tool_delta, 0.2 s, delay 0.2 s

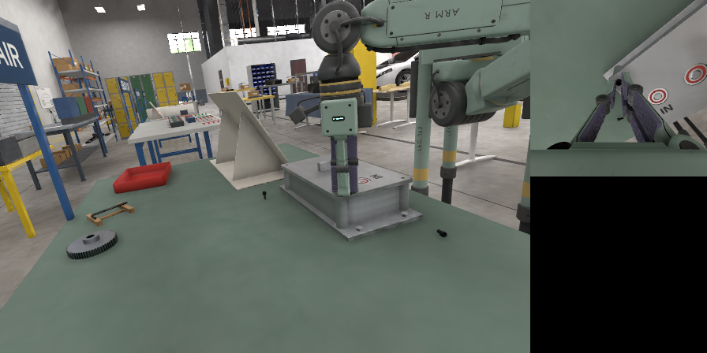R 116 186 484, 0 100 0, 34 0 94, 8. Base. Camera 1139, -4 30 95, 99 12 0

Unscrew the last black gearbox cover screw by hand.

R503505500500500390492 B500500500
